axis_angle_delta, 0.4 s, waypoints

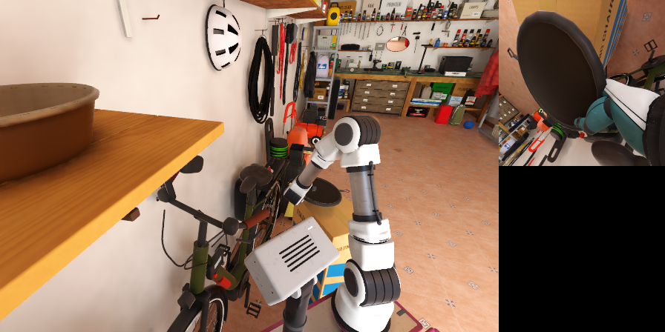R 821 -260 992, 81 -58 6, -3 -16 -99, 2, tips 17 38 124, 21 57 126, 4 53 125, -11 46 120. Camera 22 412 1666, 79 -39 -48, -45 -89 -1

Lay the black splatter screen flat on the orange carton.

position: 0.2 0.5 -6.5; rotation: -0.74 0.67 0.00 5.9; gripper: 0.0; thumb: -0.6 2.5 -1.2; index: -0.2 -2.2 -1.0; middle: 0.0 -0.4 -0.2; ring: 0.0 0.0 0.0
